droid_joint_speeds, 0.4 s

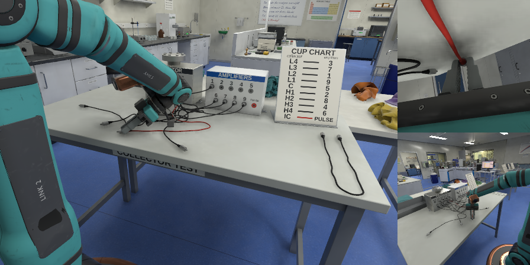R joints 9 -5 125 37 101 -140, 449 68 18, -46 67 -59, -83 -56 1, 12. Camera -182 -386 364, 86 26 -43, 30 -95 3

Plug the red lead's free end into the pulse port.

[0.27, -0.07, -0.16, 0.18, 0.03, 0.34, 1.00]
